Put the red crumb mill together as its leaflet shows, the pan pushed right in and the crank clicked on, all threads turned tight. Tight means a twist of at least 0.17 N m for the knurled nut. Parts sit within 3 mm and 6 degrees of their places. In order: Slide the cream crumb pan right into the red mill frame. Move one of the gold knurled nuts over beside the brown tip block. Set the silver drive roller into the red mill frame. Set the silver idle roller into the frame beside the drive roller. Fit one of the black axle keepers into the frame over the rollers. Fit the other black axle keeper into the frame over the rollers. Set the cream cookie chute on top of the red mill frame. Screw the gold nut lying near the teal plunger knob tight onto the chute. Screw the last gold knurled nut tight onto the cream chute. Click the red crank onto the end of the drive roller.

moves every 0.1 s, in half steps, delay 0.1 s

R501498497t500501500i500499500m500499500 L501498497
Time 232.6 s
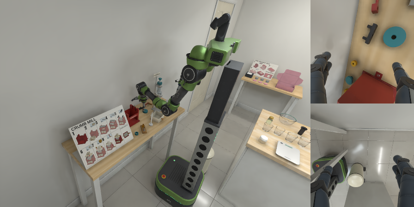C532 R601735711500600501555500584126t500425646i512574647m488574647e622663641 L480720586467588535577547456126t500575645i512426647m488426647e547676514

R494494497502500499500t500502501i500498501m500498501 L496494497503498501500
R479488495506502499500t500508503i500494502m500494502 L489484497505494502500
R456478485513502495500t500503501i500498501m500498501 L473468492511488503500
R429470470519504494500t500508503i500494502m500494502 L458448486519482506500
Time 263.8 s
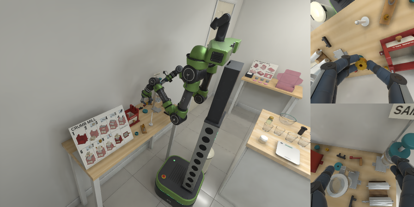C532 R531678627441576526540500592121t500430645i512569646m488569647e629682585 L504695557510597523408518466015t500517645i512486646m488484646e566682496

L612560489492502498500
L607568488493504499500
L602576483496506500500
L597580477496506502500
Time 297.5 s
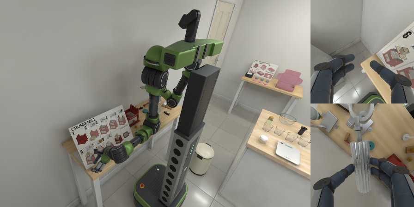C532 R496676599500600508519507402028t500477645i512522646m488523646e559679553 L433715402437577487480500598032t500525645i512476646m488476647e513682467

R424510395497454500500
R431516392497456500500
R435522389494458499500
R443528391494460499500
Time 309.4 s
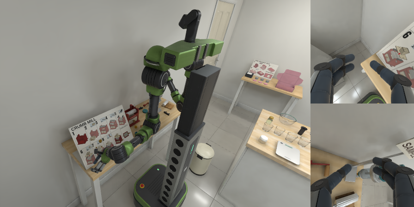C532 R518687635476561576537434565045t500468646i512530646m488530647e581682542 L433715402437577487480500598032t500525645i512476646m488476647e513682467

R543520511479538512500
R542520507479540512500
R541520505481540511500
R541520505481540511500
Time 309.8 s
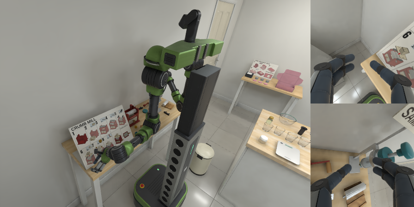C532 R524690637487568572555444562045t500468646i512530646m488530647e581682542 L433715402437577487480500598032t500525645i512476646m488476647e513682467

R540520503479538512500
R540522503478538511500
R538522502478538511500
R536522501479540512500
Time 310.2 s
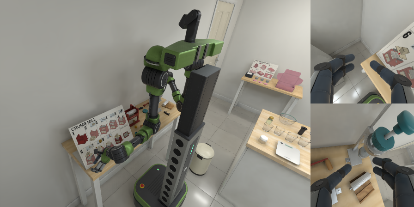C532 R532694637499576565572456553045t500468646i512530646m488530647e581682542 L433715402437577487480500598032t500525645i512476646m488476647e513682467

R534522500479540512500
R533522498479540512500
R533522498479538512500
R532524496479538512500
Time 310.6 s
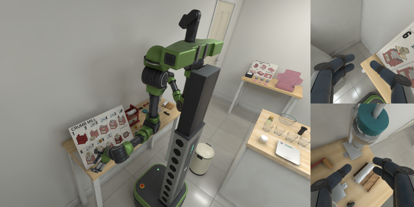C532 R538699637508585552588470536045t500468646i512530646m488530647e580682542 L433715402437577487480500598032t500525645i512476646m488476647e513682467

R530524498479538512500
R525518497483532510500
hold
hold
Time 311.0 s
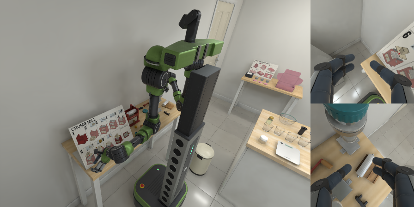C532 R543703636511590541595479522045t500468646i512530646m488530647e580682542 L433715402437577487480500598032t500525645i512476646m488476647e513682467

hold
R502500499
R502500499500500500500
hold
hold
R502500499
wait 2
R509508499494514505500
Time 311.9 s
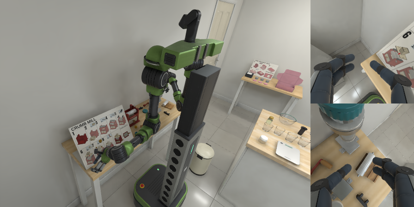C532 R543703636511591541595479521045t500468646i512530646m488530647e580682542 L433715402437577487480500598032t500525645i512476646m488476647e513682467

R518516497485526511500
R523522498479536512500
R525524497479538512500
R523526498479538512500
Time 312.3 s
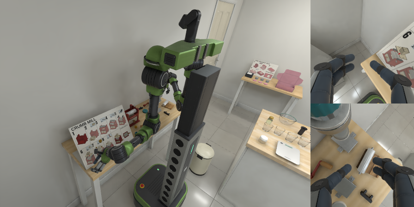C532 R546707635512595529599486505045t500468646i512530646m488530647e580682543 L433715402437577487480500598032t500525645i512476646m488476647e513682467

R523526498481540514500
R523528501481540514500
R521530502481540514500
R521534505481538514500
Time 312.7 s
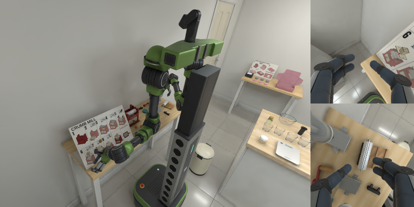C532 R550712635509599515598494482045t500468646i512530646m488530647e580682543 L433715402437577487480500598032t500525645i512476646m488476647e513682467

R521538505481538514500
R520550508483538515500
R520560510485536513500
R515560507490526510500
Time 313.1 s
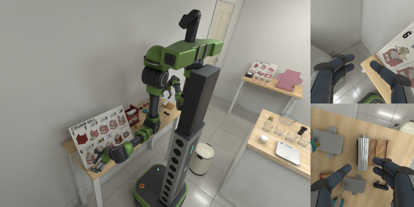C532 R553720636502600502592499460045t500468646i512530646m488530647e579682544 L433715402437577487480500598032t500525645i512476646m488476647e513682467

R511548505
R506530501498506501500
hold
hold
